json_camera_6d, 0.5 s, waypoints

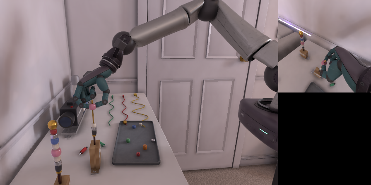R -139 50 564, 9 99 -7, -97 7 -23, 7, tips 18 31 106, 18 61 108, 7 45 63, -11 42 56, -22 42 51. Base. Camera 401, 0 -96 -28
{"arm": {"position": [-0.139, 0.050, 0.564], "rotation": [0.226, -0.093, -0.970, -0.970, 0.066, -0.233], "gripper": 0.007, "thumb": [0.018, 0.031, 0.106], "index": [0.018, 0.061, 0.108], "middle": [0.007, 0.045, 0.063], "ring": [-0.011, 0.042, 0.056], "little": [-0.022, 0.042, 0.051]}, "base": [0.000, 0.000, 0.000]}

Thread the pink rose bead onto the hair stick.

{"arm": {"position": [-0.139, 0.089, 0.575], "rotation": [0.221, -0.158, -0.962, -0.970, 0.067, -0.234], "gripper": 0.000, "thumb": [0.018, 0.036, 0.104], "index": [0.019, 0.055, 0.105], "middle": [0.007, 0.045, 0.062], "ring": [-0.010, 0.042, 0.056], "little": [-0.021, 0.040, 0.052]}, "base": [0.000, 0.000, 0.000]}
